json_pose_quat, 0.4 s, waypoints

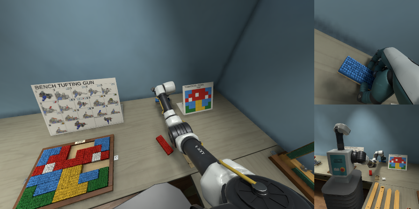R 687 -391 28, 0 0 -100, 93 -38 0, 21, tips 16 21 107, 17 70 108, 6 44 70, -10 40 62, -21 39 56. Base. Head -26 38. Camera 125 -41 600, 64 -34 -69, -43 -90 5
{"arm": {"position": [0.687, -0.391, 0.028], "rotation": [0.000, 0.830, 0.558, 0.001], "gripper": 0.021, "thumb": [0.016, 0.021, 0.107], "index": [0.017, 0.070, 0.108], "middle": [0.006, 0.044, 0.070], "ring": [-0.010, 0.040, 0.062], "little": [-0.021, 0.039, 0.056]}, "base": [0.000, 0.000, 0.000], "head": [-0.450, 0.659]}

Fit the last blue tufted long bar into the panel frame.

{"arm": {"position": [0.653, -0.368, 0.067], "rotation": [0.001, 0.827, 0.562, 0.002], "gripper": 0.006, "thumb": [0.017, 0.027, 0.105], "index": [0.018, 0.062, 0.106], "middle": [0.006, 0.044, 0.065], "ring": [-0.010, 0.041, 0.058], "little": [-0.020, 0.040, 0.053]}}
